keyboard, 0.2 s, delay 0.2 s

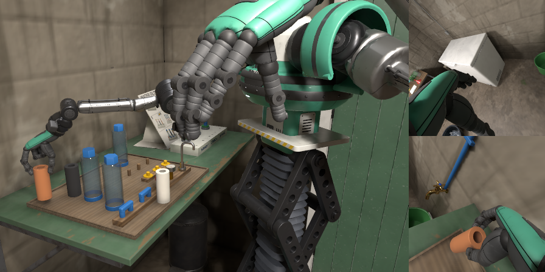R -521 415 936, 0 100 0, -99 0 -11, 38, tips 15 20 124, 24 73 125, 7 73 125, -10 40 61, -21 40 55. L 32 80 323, 0 100 0, 90 0 43, 96, tips 15 12 123, 21 -106 124, 4 -106 125, -13 -107 122, -28 -104 102. Base. Camera 542, 0 30 95, 100 -1 0

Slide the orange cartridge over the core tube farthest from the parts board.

R> d5 r41 w6 e1 x16 thumb 0 1 -1 index -1 -2 0 ring 0 0 -1 little 0 0 -1
